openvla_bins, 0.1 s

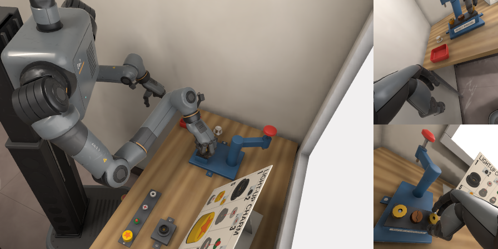R 64 92 1114, -6 70 71, 69 55 -47, 32, tips 17 23 123, 26 71 125, 6 71 124, -13 40 67. L -147 -89 1325, -17 70 69, -98 -7 -17, 40, tips 17 -18 123, 26 -75 124, 6 -75 125, -13 -40 67. Base. Camera 932, 6 -70 -71

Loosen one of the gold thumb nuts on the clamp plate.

128 128 128 128 128 128 82 128 129 128 127 126 128 128 127 128 128 128 128 128 128 128 128 128 128 108 128 128 128 128 128 128 128 128 128 128 128 128 128 128 128
